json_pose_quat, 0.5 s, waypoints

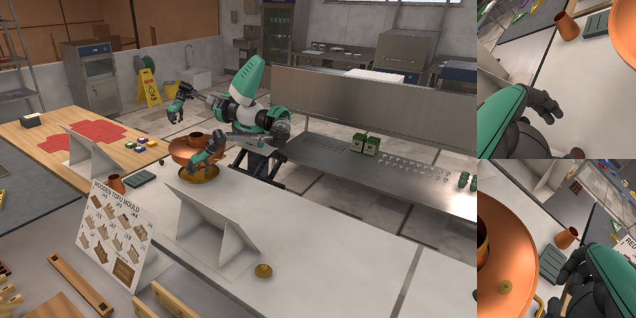R 481 -226 280, 4 0 -100, 99 9 4, 8, tips 17 31 107, 18 63 108, 7 44 74, -10 40 66, -21 39 59. L 677 141 182, 0 -1 -100, -68 74 -1, 48, tips 15 -15 124, 23 -78 125, 6 -78 125, -10 -40 66, -21 -39 60. Base. Camera 1580 1115 981, -68 -55 -48, -62 78 0
{"right": {"position": [0.481, -0.226, 0.280], "rotation": [0.014, 0.673, 0.739, 0.012], "gripper": 0.008, "thumb": [0.017, 0.031, 0.107], "index": [0.018, 0.063, 0.108], "middle": [0.007, 0.044, 0.074], "ring": [-0.010, 0.040, 0.066], "little": [-0.021, 0.039, 0.059]}, "left": {"position": [0.677, 0.141, 0.182], "rotation": [0.000, 0.363, -0.932, 0.003], "gripper": 0.048, "thumb": [0.015, -0.015, 0.124], "index": [0.023, -0.078, 0.125], "middle": [0.006, -0.078, 0.125], "ring": [-0.010, -0.040, 0.066], "little": [-0.021, -0.039, 0.060]}, "base": [0.000, 0.000, 0.000]}

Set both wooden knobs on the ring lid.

{"right": {"position": [0.481, -0.265, 0.306], "rotation": [0.001, 0.732, 0.682, 0.001], "thumb": [0.017, 0.031, 0.106], "index": [0.017, 0.064, 0.108], "ring": [-0.010, 0.040, 0.065], "little": [-0.022, 0.039, 0.059]}, "left": {"position": [0.721, 0.168, 0.061], "rotation": [-0.001, 0.394, -0.919, -0.004], "gripper": 0.046, "thumb": [0.015, -0.016, 0.124], "index": [0.023, -0.077, 0.125], "middle": [0.007, -0.078, 0.125], "ring": [-0.010, -0.041, 0.065]}}
